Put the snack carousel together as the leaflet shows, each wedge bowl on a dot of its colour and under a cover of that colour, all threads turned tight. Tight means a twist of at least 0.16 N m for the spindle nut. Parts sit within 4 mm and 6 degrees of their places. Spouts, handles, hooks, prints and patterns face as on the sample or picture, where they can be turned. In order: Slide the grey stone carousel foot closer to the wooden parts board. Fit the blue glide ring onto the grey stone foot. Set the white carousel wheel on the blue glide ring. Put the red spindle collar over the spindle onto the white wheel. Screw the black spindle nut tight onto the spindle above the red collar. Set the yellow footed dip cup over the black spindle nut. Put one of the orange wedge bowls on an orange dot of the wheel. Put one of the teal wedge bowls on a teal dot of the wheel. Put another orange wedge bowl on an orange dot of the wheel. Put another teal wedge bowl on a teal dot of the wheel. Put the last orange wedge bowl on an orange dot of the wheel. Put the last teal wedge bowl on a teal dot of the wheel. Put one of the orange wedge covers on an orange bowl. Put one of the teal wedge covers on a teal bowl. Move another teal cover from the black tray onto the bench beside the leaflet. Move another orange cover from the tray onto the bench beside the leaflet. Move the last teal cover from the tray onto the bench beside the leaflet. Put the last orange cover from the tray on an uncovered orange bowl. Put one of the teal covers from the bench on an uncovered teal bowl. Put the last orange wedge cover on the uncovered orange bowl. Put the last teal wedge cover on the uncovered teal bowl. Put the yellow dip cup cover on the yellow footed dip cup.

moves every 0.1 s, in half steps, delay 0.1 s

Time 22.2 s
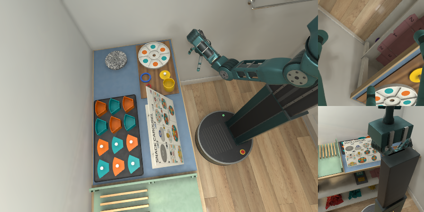C568 R549747434500600500406500466148t500416653i573542653m427542653e576696378

hold
R492500500503502503500t500506500i495497500m505497500
R477498499504504509500t500512500i490494500m510494500
R458496498509508518500t500511500i490494500m510494500
R441496494512514526500t500508500i491495500m509495500
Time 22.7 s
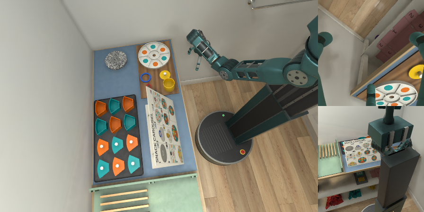C568 R546747434496600502405496468133t500425653i565537653m435537653e575696378

R433498488513518530500t500506500i491495500m509495500
R430496484512518532500t500505500i491495500m509495500
R433496479510520533500t500506500i491495500m509495500
R437496476508522533500t500507500i491495500m509495500
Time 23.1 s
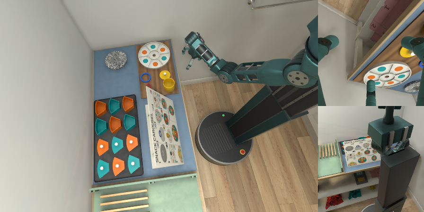C568 R531746431475596513405478479111t500433653i554531653m446531653e575698374

R440496472504522534500t500508500i497498500m503498500
R442496467502522533500t500508500i496498500m504498500
R446496464499524531500t500508500i496498500m504498500
R451496460497524532500t500500499i494497500m506497500
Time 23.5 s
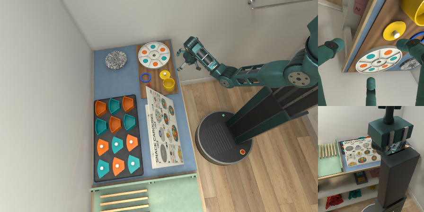C568 R518745425457587522410457494095t500443653i548528653m452528653e575700369

R456496455495524530500t500511499i480489497m520489497
R462496454493526529500t500501500i500500499m500500499
R463496451489526530500t500501500i505503500m495503500
R469496450486526528500t500498500
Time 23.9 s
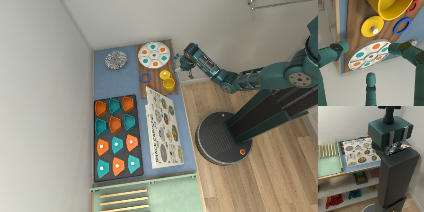C568 R509744416444578528422439512077t500449652i539522652m461522652e577704363

R473496447485526524500
R478496446483528523500
R480496443481528523500
R486496442479526522500
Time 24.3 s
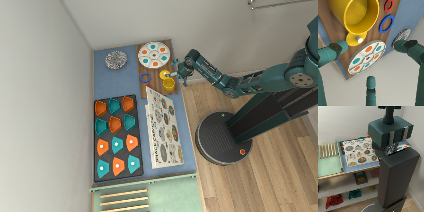C568 R503743405437570532438429533087t500448652i545526652m455526652e581707358

R490494441478526518500
R492494440475526516500
R495496437473524515500
R499496436472524513500
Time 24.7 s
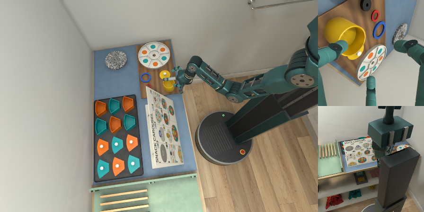C568 R501741393434567533456429556087t500448652i545526652m455526652e585710352

R503494435470524511500
R505494435469522510500
R508494432469522508500
R512494429466520504500
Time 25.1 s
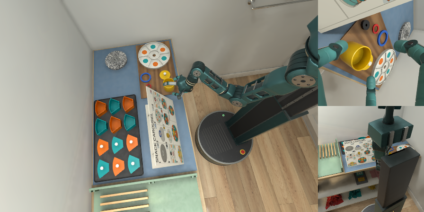C568 R501740379434569530472441576087t500448652i545526652m455526652e589713348

R515494428466520502500
R517494428465518500500
R521496427465518498500
R525494426464516496500
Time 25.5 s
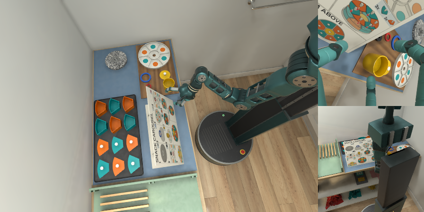C568 R505739363437575521485461591087t500448652i545526652m455526652e594714344

R530494427466514494500
R529494433469510491500
R525498449475508492500
R518498465483504496500
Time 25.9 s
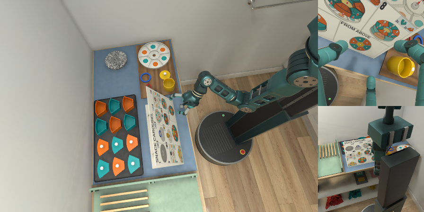C568 R511738348443582509493484599087t500448652i545526652m455526652e599715341

R510500481491502498500
hold
R500500500
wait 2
B500500502
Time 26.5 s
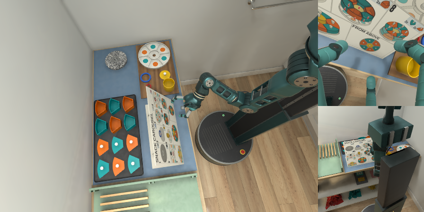C568 R513738345444583505494490599087t500448652i545526652m455526652e601716340

B500500508
B500500518
B499500527
R500500498 B499500536
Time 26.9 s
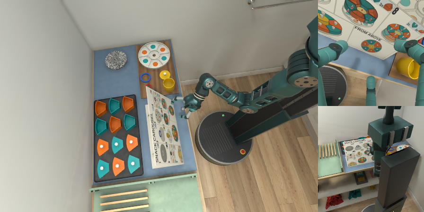C568 R513738342444583504492490599087t500448652i545526652m455526652e601716339

B499500543
R502500498 B499500551
B499500558
R500500498 B498500565
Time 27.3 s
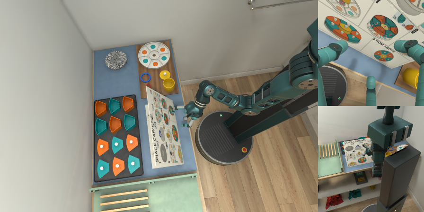C568 R514738328444583497480490598087t500448652i545526652m455526652e602716336

B498500570
B498500575
B499500579
B498500582
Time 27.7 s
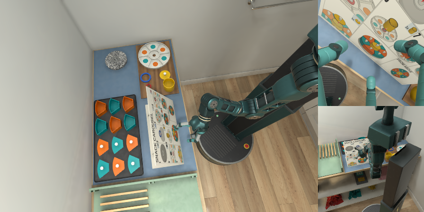C568 R520738305446583486461490592087t500448652i545526652m455526652e605716330

R500500498 B498500584
B498500585
B498500586
B498500586
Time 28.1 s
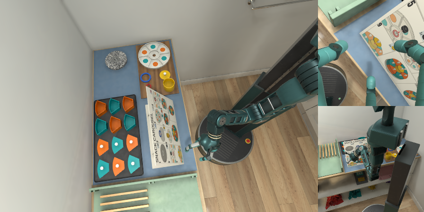C568 R533738279451583474440490580087t500448652i545526652m455526652e609716324

B498500585
B498500582
B498500579
B498500574
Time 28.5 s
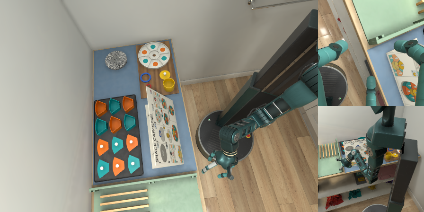C568 R552738258458583462423490563087t500448652i545526652m455526652e615716320

B499500569
B499500563
R499500501 B499500557
B498500550
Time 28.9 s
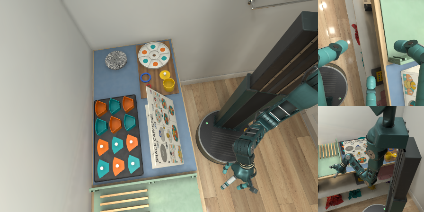C568 R571738244467583455412490546087t500448652i545526652m455526652e620716317

B499500542
B499500534
B500500525
R497500500 B499500516
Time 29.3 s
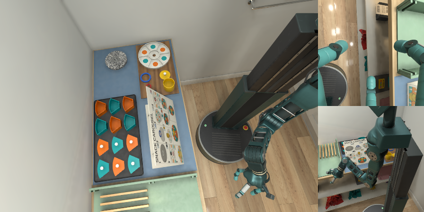C568 R585738237473583451407490534087t500448652i545526652m455526652e624716316

B500500508
B496500502
B488500500
B477500499
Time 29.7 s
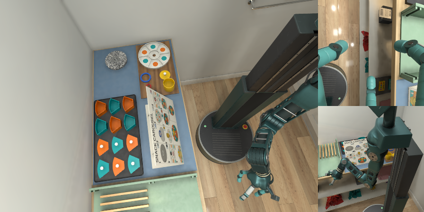C568 R588738236475583450405490531087t500448652i545526652m455526652e625716316

R500496507499500498500 B467500500
B457500500
B449500500
B442500500
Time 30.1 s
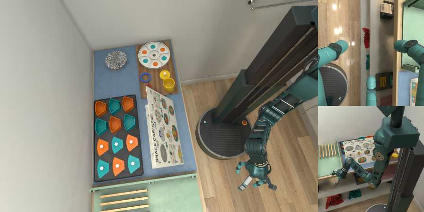C568 R588738248475583450405490531087t500448652i545526652m455526652e625716329

B436500500
B432500500
B430500500
B430500500
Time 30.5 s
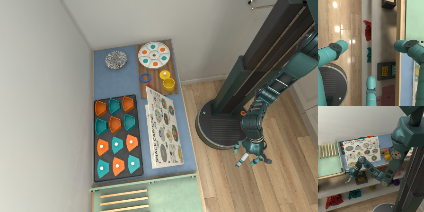C568 R589738275475583450405490531087t500448652i545526652m455526652e626716355

B430500500
B433500500
B437500500
B443500500
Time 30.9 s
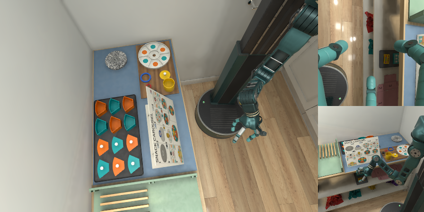C568 R590738305475583450405491531087t500448652i545526652m455526652e627716384

B449500500
B458500500
B467500500
B477500500
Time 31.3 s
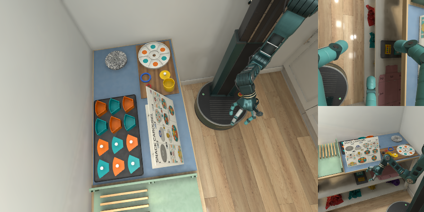C568 R590738327475583450405491531087t500448652i545526652m455526652e627716406

B488500500
B496500498
B500500493
B501500485
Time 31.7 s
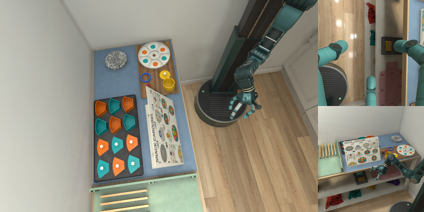C568 R591738333475583450405491531087t500448652i545526652m455526652e627716413

B500500476
B500500468
R498500504 B500500461
B500500455
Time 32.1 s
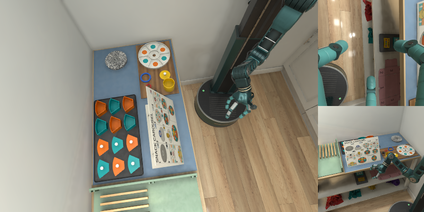C568 R584738335472583452408490537087t500448652i545526652m455526652e626716413

B500500449
R499500499 B500500443
B500500437
R499498501500502500500 B500500431
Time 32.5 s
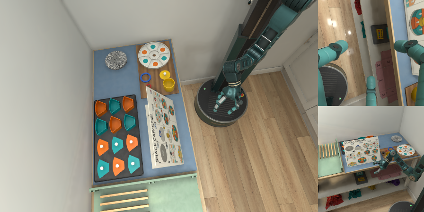C568 R569738344465583456414490550087t500448652i545526652m455526652e622716415

B500500426
B500500423
B500500420
B500500416
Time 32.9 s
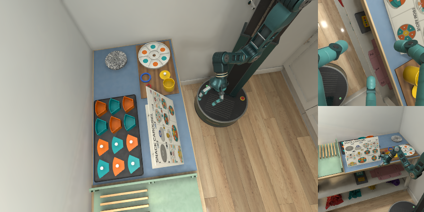C568 R550738360457583465427490567087t500448652i545526652m455526652e616716418

B500500414
B500500413
R499500502 B500500413
B500500413
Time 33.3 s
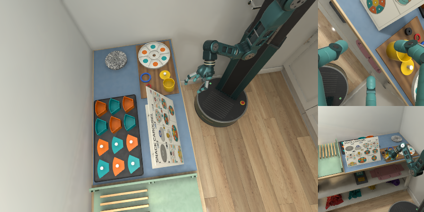C568 R533738384449583476445490583087t500448652i545526652m455526652e611716424

B500500414
B500500415
B500500418
B500500421
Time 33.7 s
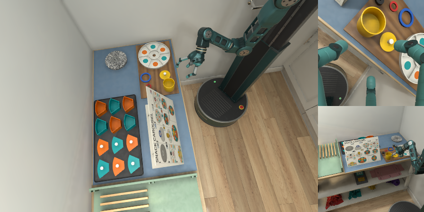C568 R521738412445583490468491594087t500448652i545526652m455526652e607716431

B500500425
B500500429
R502500498 B500500434
B500500439
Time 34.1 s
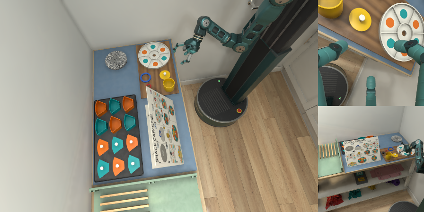C568 R518738438444583502489491599087t500448652i545526652m455526652e606716437

B500500445
B500500452
B500500459
B500500467
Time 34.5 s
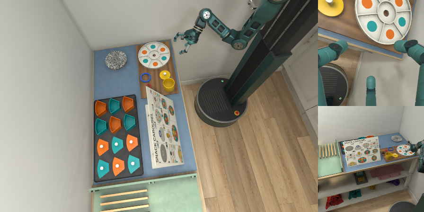C568 R519738457445583511506491599087t500448652i545526652m455526652e606716442

B500500474
R499500498 B500500481
B500500489
R499500498500498500500
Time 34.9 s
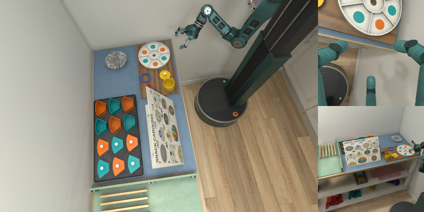C568 R520738466446583516514491599087t500448652i545526652m455526652e606716445

hold
hold
E501500
E514501
E542503
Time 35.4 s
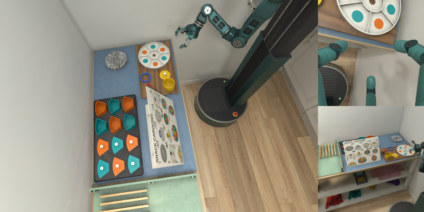C568 R520738467446583515514491599087t500448652i545526652m455526652e606716445

E576506
E604509
E615510
E605509
